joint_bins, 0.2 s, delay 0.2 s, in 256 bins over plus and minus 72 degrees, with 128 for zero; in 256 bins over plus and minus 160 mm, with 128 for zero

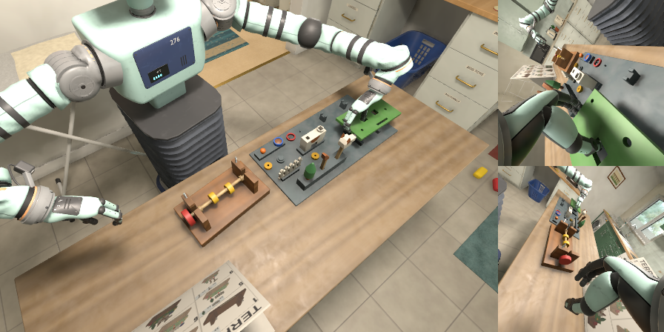R joints 6 88 19 110 138 -88 -4, 408 -377 188, 0 1 -100, 61 79 1, 32, tips 13 17 105, 20 62 105, 5 62 106. L joints 63 55 -31 53 139 -112 -60, 588 347 75, 18 -3 -98, 15 99 0, 55, tips 13 -6 105, 20 -74 105, 5 -74 105. Torso joints 230. Base. Camera 767 -285 699, -40 37 -84, 69 73 -1

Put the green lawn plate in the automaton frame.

128 128 128 128 128 128 128 102 128 128 128 128 128 128 128 128 128 131 130 127 142 129 131 142 127 128 128 128 128 128 128 128 128 128 128 128 128 128
